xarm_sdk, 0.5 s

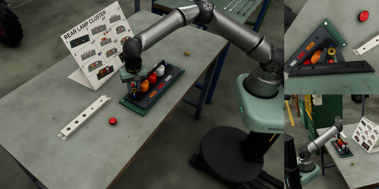R 651 114 81, 0 0 -100, 93 36 0, 27. Base. Camera 566 834 810, 5 -69 -73, -100 -7 1
arm.set_servo_cartesian([651.1, 114.2, 80.8, 180.0, 0.1, 110.9])
arm.set_gripper_position(206)
base.move(0.0, 0.0, 0.0)

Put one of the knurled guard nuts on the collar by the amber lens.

arm.set_servo_cartesian([650.4, 114.7, 70.2, 180.0, 0.1, 110.8])
arm.set_gripper_position(129)
base.move(-0.2, 0.1, 0.0)
